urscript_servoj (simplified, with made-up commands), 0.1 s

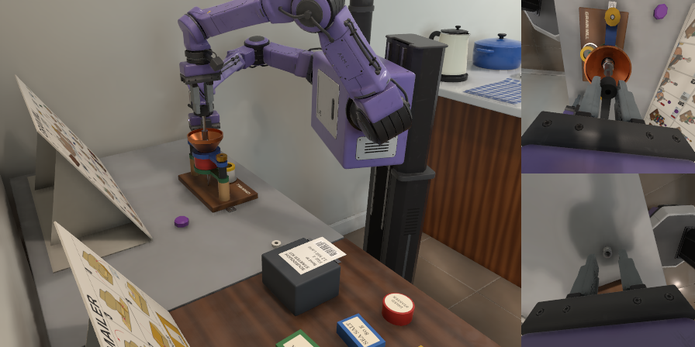R joints 102 56 72 112 -58 -96 -14, 469 -220 48, 0 0 -100, -99 -14 0, 33. L joints 152 -3 41 83 9 -88 -4, 472 -7 256, 0 -1 -100, 95 30 0, 25. Torso joints 648. Base. Camera 489 1142 613, -13 -89 -44, -99 16 -2
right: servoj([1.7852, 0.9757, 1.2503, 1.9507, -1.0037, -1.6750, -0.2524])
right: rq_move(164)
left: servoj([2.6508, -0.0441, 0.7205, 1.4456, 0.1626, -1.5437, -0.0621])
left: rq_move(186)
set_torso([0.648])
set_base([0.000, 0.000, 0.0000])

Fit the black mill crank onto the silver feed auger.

right: servoj([1.7857, 0.9758, 1.2502, 1.9516, -1.0037, -1.6753, -0.2516])
left: servoj([2.6472, -0.0447, 0.7186, 1.4547, 0.1554, -1.5282, -0.0663])
left: rq_move(252)
set_base([0.000, 0.000, 0.0001])
